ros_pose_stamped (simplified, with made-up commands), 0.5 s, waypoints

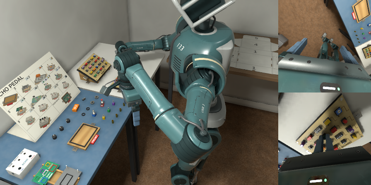R 450 -298 887, 0 0 -100, -69 -72 0, 10. L 293 337 1205, 0 0 -100, 43 -90 0, 110. Base. Camera 166 949 1817, 12 -75 -65, -99 -12 -4
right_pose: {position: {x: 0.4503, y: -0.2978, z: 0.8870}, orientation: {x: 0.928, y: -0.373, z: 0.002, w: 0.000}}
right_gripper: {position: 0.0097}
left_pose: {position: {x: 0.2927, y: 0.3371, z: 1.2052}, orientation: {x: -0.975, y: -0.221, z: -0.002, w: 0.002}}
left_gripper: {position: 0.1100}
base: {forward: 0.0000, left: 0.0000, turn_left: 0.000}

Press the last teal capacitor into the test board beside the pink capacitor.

right_pose: {position: {x: 0.4491, y: -0.2970, z: 0.8870}, orientation: {x: 0.928, y: -0.374, z: 0.000, w: 0.002}}
right_gripper: {position: 0.0247}
left_pose: {position: {x: 0.2922, y: 0.3373, z: 1.2061}, orientation: {x: -0.975, y: -0.221, z: -0.002, w: 0.002}}
